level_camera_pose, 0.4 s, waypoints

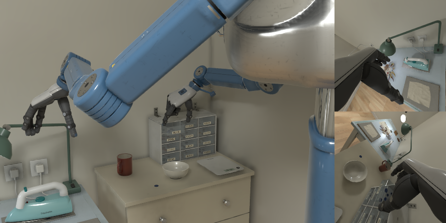R 39 546 1937, -17 94 30, -89 -1 -46, 82, tips 21 -4 176, 21 136 178, 9 61 105, -14 57 93, -30 56 83. L -427 418 1374, 0 100 0, 95 0 -30, 136, tips 21 15 175, 30 -148 177, 6 -149 178, -18 -150 173, -40 -147 146. Camera 805, 0 25 97, 100 2 0
R510636734483594530411499454082t500500500i500500500m500500500r500500500l500500500 L393605593500600500595500470136t500500500i500500500m500500500r500500500l500500500

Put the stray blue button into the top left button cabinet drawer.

Ri500501500r500500501l500499501
